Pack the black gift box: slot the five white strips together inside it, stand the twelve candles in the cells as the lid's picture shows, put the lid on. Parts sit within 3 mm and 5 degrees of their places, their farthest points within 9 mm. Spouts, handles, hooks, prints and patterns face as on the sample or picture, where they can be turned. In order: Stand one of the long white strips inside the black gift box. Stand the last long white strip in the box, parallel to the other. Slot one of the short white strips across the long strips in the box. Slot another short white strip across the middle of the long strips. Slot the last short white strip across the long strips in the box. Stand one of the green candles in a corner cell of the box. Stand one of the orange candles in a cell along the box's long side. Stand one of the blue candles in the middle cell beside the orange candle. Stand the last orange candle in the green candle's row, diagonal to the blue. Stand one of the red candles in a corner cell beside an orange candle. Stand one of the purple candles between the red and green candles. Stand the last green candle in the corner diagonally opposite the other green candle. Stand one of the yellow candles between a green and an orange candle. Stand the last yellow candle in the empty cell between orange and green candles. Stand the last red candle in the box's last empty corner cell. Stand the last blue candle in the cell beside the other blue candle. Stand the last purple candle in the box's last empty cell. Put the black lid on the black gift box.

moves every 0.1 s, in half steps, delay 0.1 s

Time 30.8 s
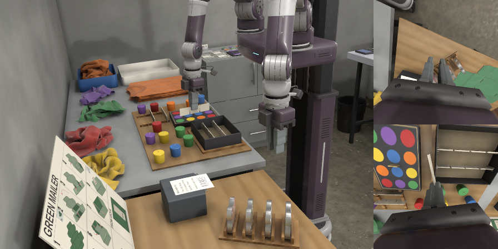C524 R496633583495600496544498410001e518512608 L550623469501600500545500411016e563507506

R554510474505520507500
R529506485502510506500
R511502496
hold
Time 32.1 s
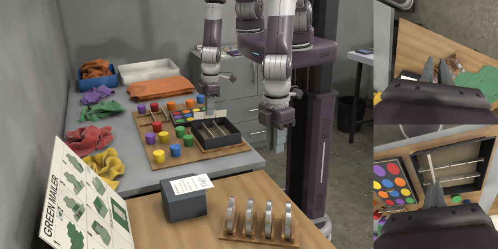C524 R509637576492600498526501403001e527514601 L550623469501600500545500411016e563507506

R503514501
R503508503499500498500
R506506504501500496500
R504508505502500493500
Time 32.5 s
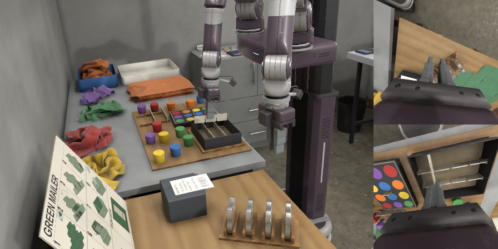C524 R509640576493600498526500403001e527518600 L550623469501600500545500411016e563507506

R501510502501500491500
R501512502501500491500
R501512502502500493500
R501514502501500496500
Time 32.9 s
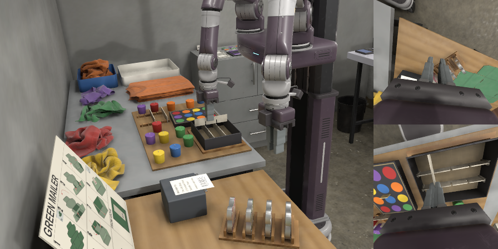C524 R509643576499600500526500403001e524520599 L550623469501600500545500411016e563507506

R501518502
R501524502
R501528502
R501528504e493524487 Le499504498
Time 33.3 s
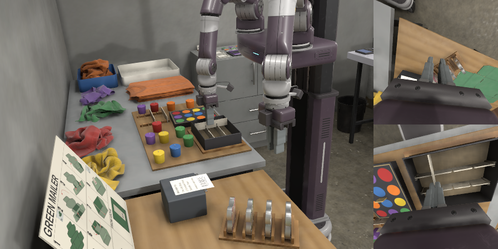C524 R509647576500600500526500403001e523524599 L551623469501600500545500411016e563507506

R501524504
R501528504
R501532504
hold
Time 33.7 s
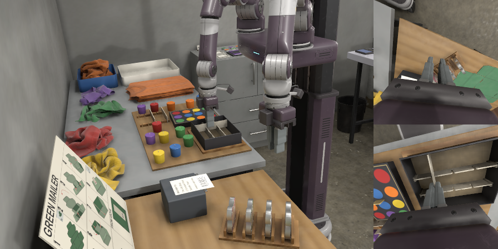C524 R508649576500600500526500403002e522527597 L551623470500600500545500411016e563507506

hold
R502514506
R502500506
R502496506
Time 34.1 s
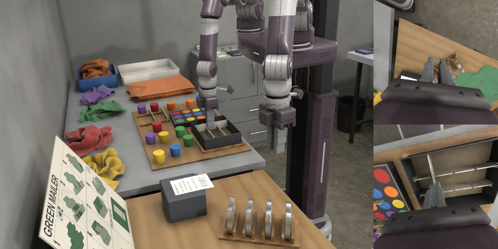C524 R509649576499600500526500403001e522526597 L551623469501600500545500411016e563507506

R501496508
hold
R502498506
R501504504
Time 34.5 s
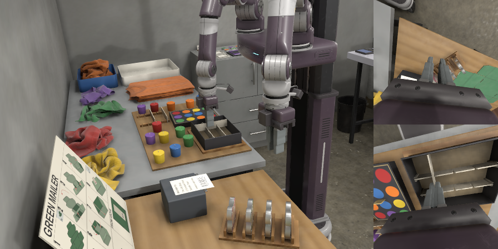C524 R508648577500600500526500403001e522526598 L550623469501600500545500411016e563507506

R501510504
R501514504
R501516502
R501514502
